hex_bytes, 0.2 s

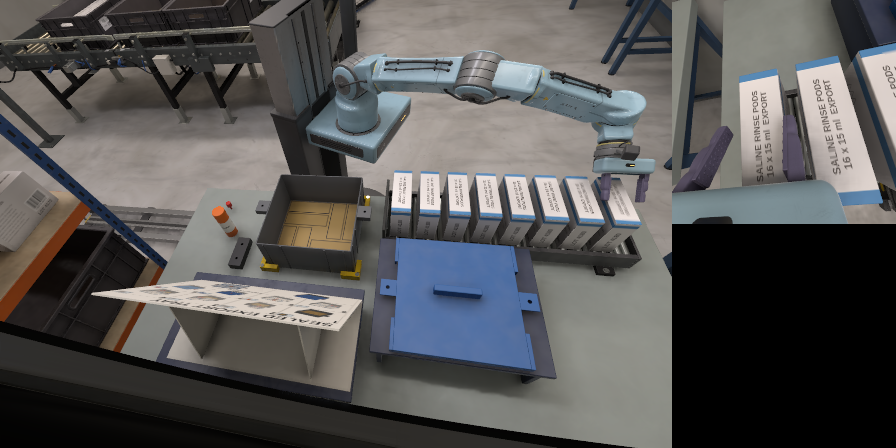R 576 635 492, -14 62 -77, -99 -2 16, 61. Base. Camera 813, -9 80 59, 99 12 0

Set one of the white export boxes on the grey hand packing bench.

7FF80080080981680FB46800800800
